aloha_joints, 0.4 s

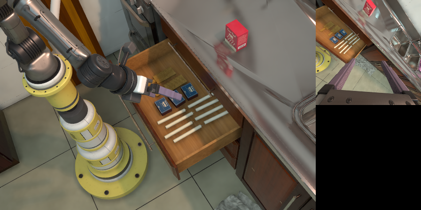R joints 20 6 27 93 44 47 43, 471 -39 545, 40 40 -83, 91 -11 39, 80. Camera 722 -443 1268, -30 44 -85, 92 35 -15
[0.342, 0.111, 0.478, 1.616, 0.773, 0.813, 0.745, 1.00]

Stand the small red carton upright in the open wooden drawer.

[0.126, 0.060, 0.635, 1.589, 0.919, 0.656, 0.118, 1.00]
